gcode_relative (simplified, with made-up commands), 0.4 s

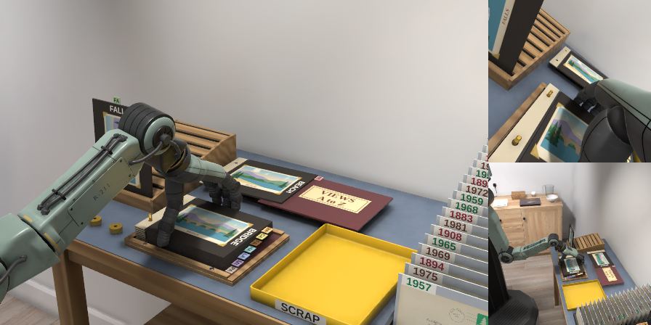R 484 328 36, 1 1 -100, 70 72 2, 115, tips 20 -30 138, 28 138 141, 6 139 142, -16 137 139. Base. Camera 394 -822 666, 14 90 -41, 99 -17 -2

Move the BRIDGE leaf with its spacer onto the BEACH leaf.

G91 G1 X0.0 Y0.1 Z2.6 A0.1 B-0.1 C0.5 S115.2
M100 (thumb) -0.3 5.5 1.5
M100 (index) -1.0 -3.2 2.4
M100 (middle) 0.0 -4.5 2.0
